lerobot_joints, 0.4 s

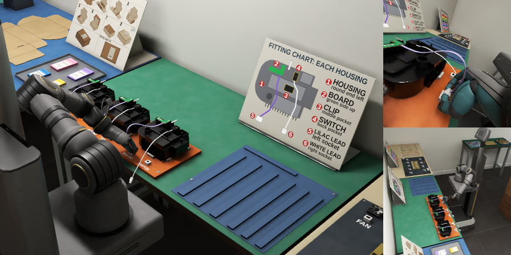R joints -95 64 -46 90 2 64 157, 363 278 26, 44 -4 -90, 0 -100 5, 4, tips 14 27 90, 15 49 92, 5 38 52. Torso joints 550. Base. Camera -512 -936 1079, 57 61 -55, 73 -69 -1
{"j1.pos": -95.5, "j2.pos": 63.8, "j3.pos": -45.7, "j4.pos": 90.4, "j5.pos": 2.0, "j6.pos": 64.0, "j7.pos": 157.3, "grip.pos": 5, "thumb_x.pos": 14.2, "thumb_y.pos": 27.5, "thumb_z.pos": 89.6, "index_x.pos": 15.0, "index_y.pos": 49.5, "index_z.pos": 92.0, "middle_x.pos": 5.3, "middle_y.pos": 38.2, "middle_z.pos": 52.2, "t1.pos": 549.8, "forward.pos": 0.0, "left.pos": 0.0, "turn_left.pos": 0.0}

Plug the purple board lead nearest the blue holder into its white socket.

{"j1.pos": -96.2, "j2.pos": 61.7, "j3.pos": -46.4, "j4.pos": 91.7, "j5.pos": 1.6, "j6.pos": 64.5, "j7.pos": 156.6, "grip.pos": 0, "thumb_x.pos": 15.2, "thumb_y.pos": 35.5, "thumb_z.pos": 86.6, "index_x.pos": 17.0, "index_y.pos": 40.5, "index_z.pos": 87.0, "middle_x.pos": 5.4, "middle_y.pos": 38.2, "middle_z.pos": 52.1, "t1.pos": 549.9, "forward.pos": 0.0, "left.pos": -0.1, "turn_left.pos": 0.0}
